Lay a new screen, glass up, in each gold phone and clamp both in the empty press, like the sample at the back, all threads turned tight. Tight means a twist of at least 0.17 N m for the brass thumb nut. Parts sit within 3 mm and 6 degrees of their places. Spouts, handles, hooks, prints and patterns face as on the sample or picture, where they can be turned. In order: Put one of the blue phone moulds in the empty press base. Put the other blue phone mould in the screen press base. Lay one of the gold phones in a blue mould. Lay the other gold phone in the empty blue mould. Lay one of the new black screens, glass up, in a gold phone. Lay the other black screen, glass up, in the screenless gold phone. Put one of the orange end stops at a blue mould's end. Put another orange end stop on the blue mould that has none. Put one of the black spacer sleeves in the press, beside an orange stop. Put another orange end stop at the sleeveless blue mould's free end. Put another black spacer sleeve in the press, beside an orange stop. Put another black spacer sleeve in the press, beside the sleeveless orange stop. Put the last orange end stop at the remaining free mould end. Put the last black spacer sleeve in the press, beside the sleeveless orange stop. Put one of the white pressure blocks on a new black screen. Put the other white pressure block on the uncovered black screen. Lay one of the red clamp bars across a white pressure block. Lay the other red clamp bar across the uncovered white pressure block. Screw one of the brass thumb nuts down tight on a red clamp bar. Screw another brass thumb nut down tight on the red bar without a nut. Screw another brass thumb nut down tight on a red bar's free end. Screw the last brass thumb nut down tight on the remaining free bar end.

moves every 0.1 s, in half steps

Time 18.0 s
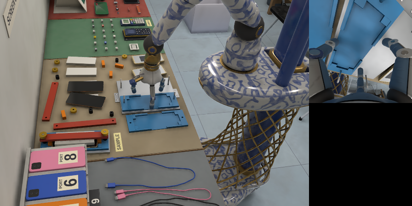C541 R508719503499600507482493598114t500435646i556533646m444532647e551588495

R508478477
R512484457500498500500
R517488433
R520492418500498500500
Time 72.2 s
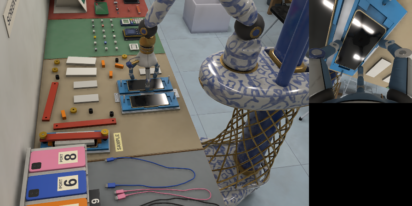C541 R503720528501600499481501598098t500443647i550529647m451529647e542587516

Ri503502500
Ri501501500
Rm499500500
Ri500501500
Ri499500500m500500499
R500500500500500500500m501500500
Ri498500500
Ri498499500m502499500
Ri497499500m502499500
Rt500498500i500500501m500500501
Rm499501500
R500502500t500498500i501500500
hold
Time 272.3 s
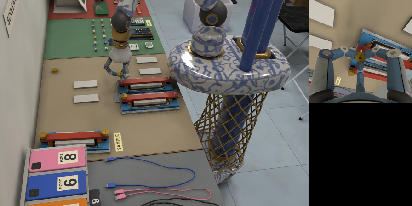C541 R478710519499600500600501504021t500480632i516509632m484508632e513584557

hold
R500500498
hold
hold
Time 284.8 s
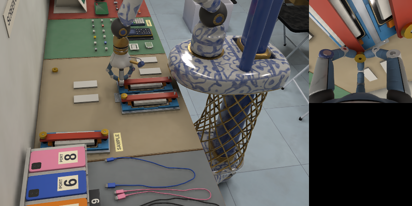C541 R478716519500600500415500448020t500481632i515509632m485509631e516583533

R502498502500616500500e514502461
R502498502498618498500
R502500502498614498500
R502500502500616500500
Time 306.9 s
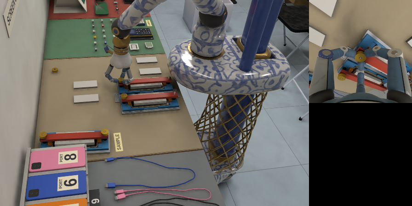C541 R478716519500600499596500529024t500479633i518509632m484510632e528593500

R502498502500422500500t500495500i503503500m495503500
R502498502500406500500i504503501
R500496502500402500500i503502501e491484527
R500496500500400500500t500499500
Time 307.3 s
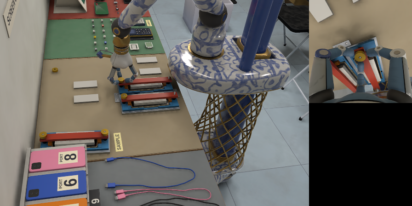C541 R478716520500600500558500582033t500475632i521512632m480513632e526589506

R500498500500400500500m499500501
R500500500498400500500
R500500500498400500500
R498500502500400502500
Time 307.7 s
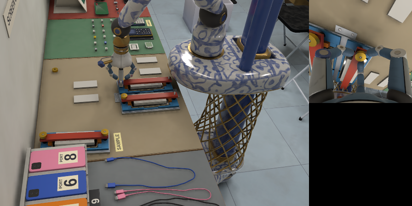C541 R478716519501600500485501599034t500474632i522512632m479513633e523586514

R500500502500400502500t500503500i498499500m502498500
R500502500500402500500t500505500i496498500m504497500
R500502500500408500500t500505500m504497500
R498500500500444500500t500504500i496498500m505497500
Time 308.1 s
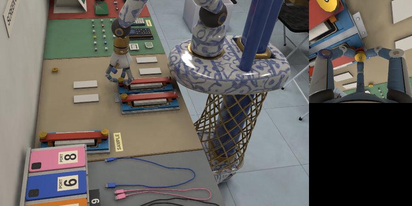C541 R478716520500600500422500563027t500479632i519511632m481511633e520584520

R500500500500480500500t500503500i496498500m505497500
Rt500498500i496498500m505498500
Rt500499500i499499500m501500500
R500500500498508500500t500502498i496497497m504498496
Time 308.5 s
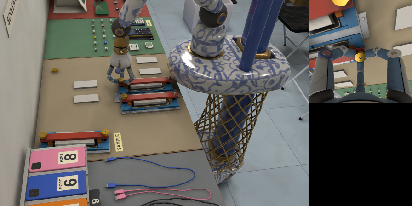C541 R478716520500600500417500555023t500478633i517510633m485509634e520584521

R500500500500544500500t500506497i492495494m508495494
R502500500500582498500t500508496i489494492m511494492
R502500498500598500500
R502500498500600500500m508492494
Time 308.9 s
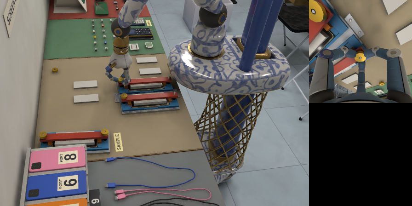C541 R478717520501600499454501589020t500481631i517507631m488512631e521585517

R500498500500600500500i489498495m506489494
R500498498500596500500
R500500500500466500500i488500494m504488494
hold
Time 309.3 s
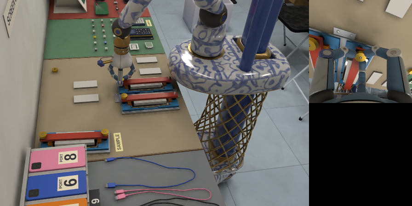C541 R478717520500600499503501600020t500481632i518506632m489512631e522586514

hold
hold
hold
R502500498500514500500t500508495i489496494m510490492
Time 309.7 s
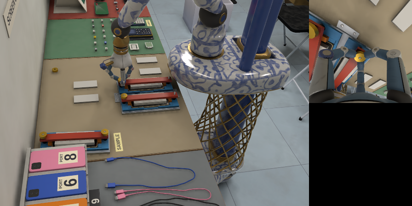C541 R478717520501600499476501597020t500481632i515509631m486509632e522586515

R502500498502530500500t500512493i485493490m514487488
R502500498502536500500t500512492i484493489m514486487
R502500498500536500500
R502500498500536500500
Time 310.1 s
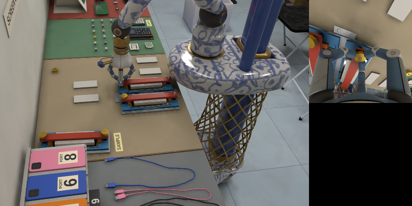C541 R478717520501600500497500600019t500481631i516507631m488511631e523587512

R500498498500534500500i482495489m511483488
R500500500500494500500
hold
Ri480497488m510482488
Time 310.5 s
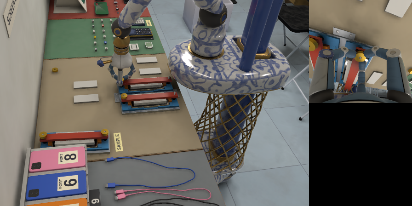C541 R478717520501600500504500600019t500481631i516507631m489511631e523587512

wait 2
Rt500509494i487495492m510488491
Rt500503498i495499498m503495498
R500498500t500499500i500499500m500500501
Rt500499500i501501500m499500500
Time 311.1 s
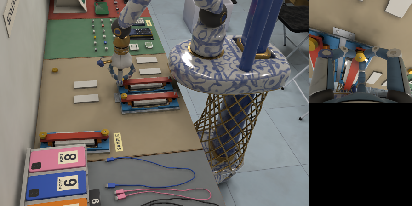C541 R478717520501600500503500600021t500480631i517507632m489512632e523587512

Rt500498500m498500500
Ri501502499m498500499
Rt500495500i503503500m494502499
Ri504504501m491501500
Rt500497501i503503501
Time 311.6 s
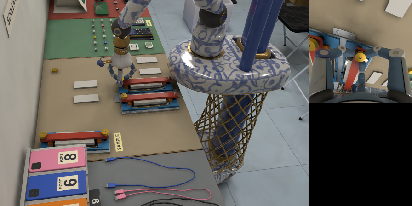C541 R478717520501600500504500600030t500475632i520510632m483514631e523587512

Rt500500501m495499501
R500498500
R500490500
R498478500i500501500
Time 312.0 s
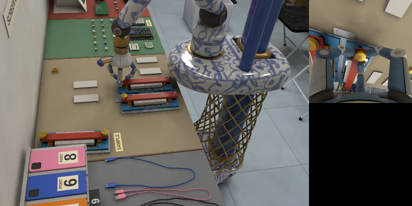C541 R478716520501600500504500600034t500475633i522512632m478513632e524586512

R487470505500494500500
R471466511500484500500
R444478520500452502500
R421492528502420504500
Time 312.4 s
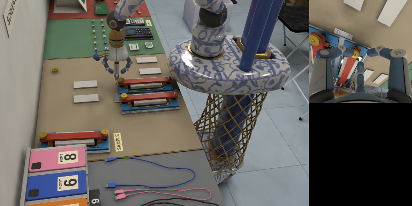C541 R471710522500600500486500599034t500475633i522513632m478513632e523585515

R406504535502404504500
R406510537502402504500
R404514537504400504500
R406514535503400506500
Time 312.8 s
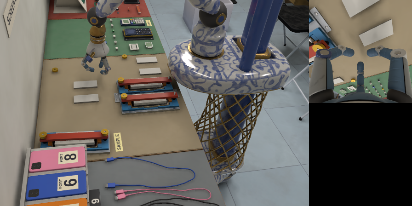C541 R450712529498600501422498563034t500475633i522513632m478513632e509592525

R406514533503402506500
R408512533504402504500
R406514535506400505500
R406514535505404507500
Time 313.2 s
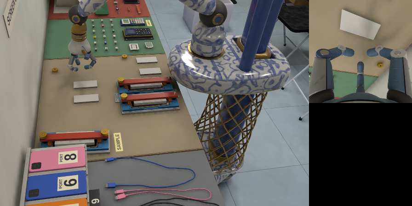C541 R429715536495600501400495492034t500475633i522513632m478513632e497603536

R406514535506422505500
R406514533504446504500
R413518529502472504500
R423520526
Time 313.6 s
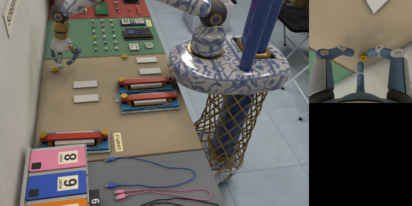C541 R409718543493600500413494450034t500475633i522513632m478513632e487621545

R448522517
R475522508
R490514501
hold
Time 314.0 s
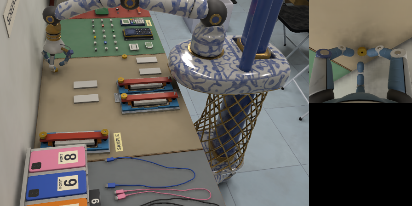C541 R401722546492600500414493450034t500475633i522513632m478513632e484635548

hold
hold
hold
hold
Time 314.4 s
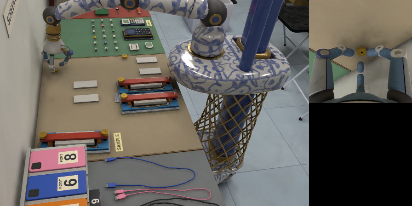C541 R401723546492600500413493450034t500475633i522513632m478513632e484635548

R496506496500498500500
R493510493
R494514495
R498518500
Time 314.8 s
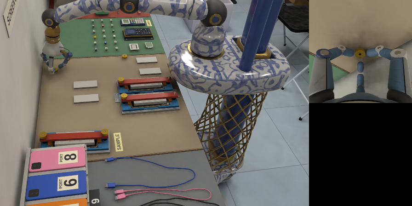C541 R400725545492600500414493450034t500475633i522513632m478513632e483639547

R498516500
R500514500
R500510500
R500506500
